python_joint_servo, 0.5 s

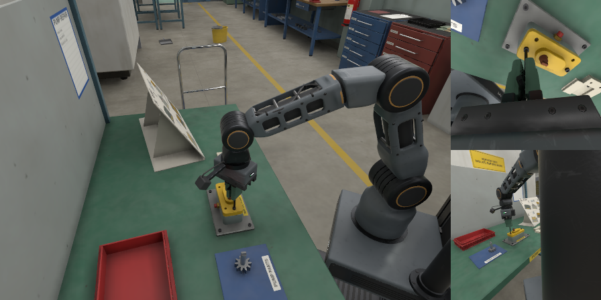R joints -31 17 96 0 67 -47, 447 231 127, 1 0 -100, 98 -20 1, 4. Torso joints 381. Base. Camera 241 696 633, 36 -72 -59, -90 -44 -1
arm.servo_j([-0.540, 0.293, 1.679, -0.006, 1.163, -0.827])
arm.gripper.move(0.004)
torso.move(0.381)
base.move(0.000, 0.000, 0.000)

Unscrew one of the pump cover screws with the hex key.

arm.servo_j([-0.536, 0.292, 1.681, -0.004, 1.158, 0.350])
arm.gripper.move(0.000)
